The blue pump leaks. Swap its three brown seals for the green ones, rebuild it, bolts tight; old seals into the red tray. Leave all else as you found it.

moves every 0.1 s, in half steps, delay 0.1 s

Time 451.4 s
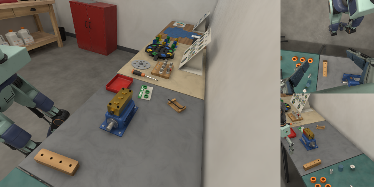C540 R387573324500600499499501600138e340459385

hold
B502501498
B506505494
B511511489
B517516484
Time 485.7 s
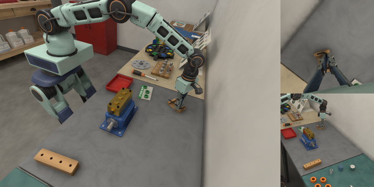C540 R564629384502600498420500439004e484523402

hold
R500500500500500500500
hold
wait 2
R500500500500500500510
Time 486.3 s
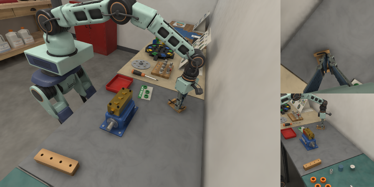C540 R563629384501600498420499439004e484524403

R500500500500500500507
hold
hold
hold
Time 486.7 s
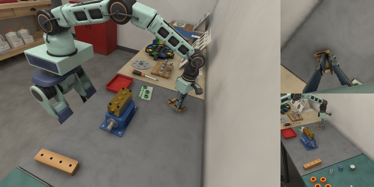C540 R563629384501600498420499439013e484524403

R500488500
R498472500500500498500
R482456501500502498500
R462448501500506500500
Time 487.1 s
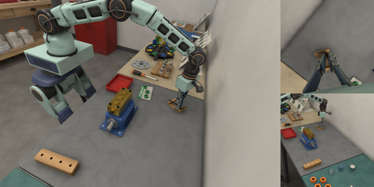C540 R563625384502600497420500439013e483521403

R436442499502510502500
R416444498502512502500
R404442499502514502500
R400442499502514502500
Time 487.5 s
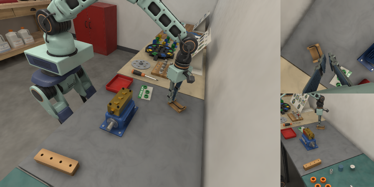C540 R548613384502600498416501446013e473502402

R398442499502514504500
R398444499502514504500
R402446499502514504500
R400446497502514504500
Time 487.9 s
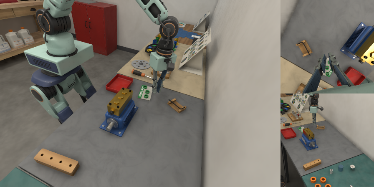C540 R526600384502600499411501455013e457483404

R396456498502516504500
R392472498500516504500
R392488498500516502500
R398496499500514502500
